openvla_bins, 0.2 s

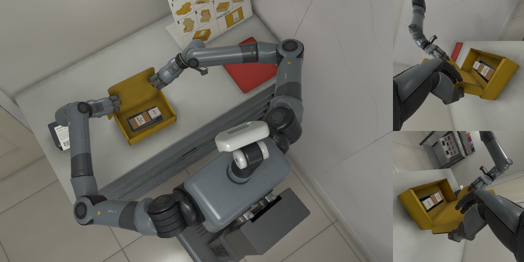R -143 -210 1528, -42 10 90, -68 63 -39, 56, tips 14 5 123, 26 77 125, 6 77 125, -16 88 121. L -355 -91 1481, -2 -11 99, -96 28 1, 17, tips 18 -36 119, 25 -64 122, 6 -73 123, -16 -83 121. Base. Camera 1572, 4 -33 -94

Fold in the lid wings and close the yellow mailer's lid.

128 133 130 135 127 144 134 128 128 128 128 126 128 128 125 128 128 129 128 132 131 131 139 119 116 0 128 128 129 128 129 128 128 131 128 128 129 128 128 128 128
